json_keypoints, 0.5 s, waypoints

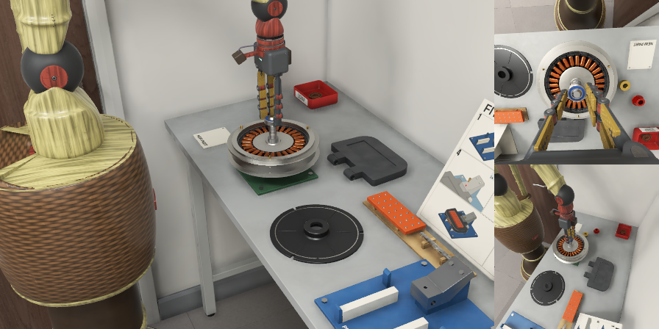R 519 43 169, 0 0 -100, -19 98 0, 40. Base. Camera 192 -1284 874, 16 83 -53, 97 -22 -5
{"arm": {"points": [519.9, 43.6, 288.8, 525.2, 13.7, 168.9, 513.8, 72.5, 168.7]}, "base": [0.0, 0.0, 0.000]}

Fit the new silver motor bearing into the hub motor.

{"arm": {"points": [521.5, 43.6, 247.0, 527.8, 7.1, 127.1, 513.9, 78.8, 126.8]}, "base": [0.1, 0.2, 0.000]}
